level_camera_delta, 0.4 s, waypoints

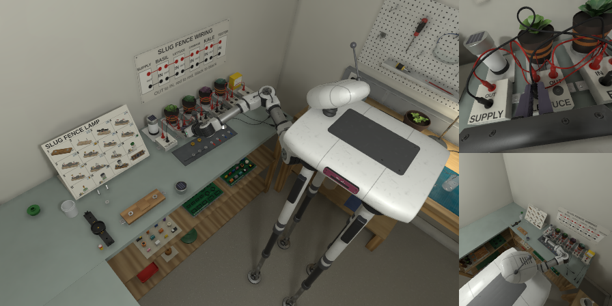R -147 1250 1239, -60 57 57, 69 1 72, 10. Base. Camera 2166, 7 76 65, 100 -9 0

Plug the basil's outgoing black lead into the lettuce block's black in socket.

R500509500500500500490 B500500500
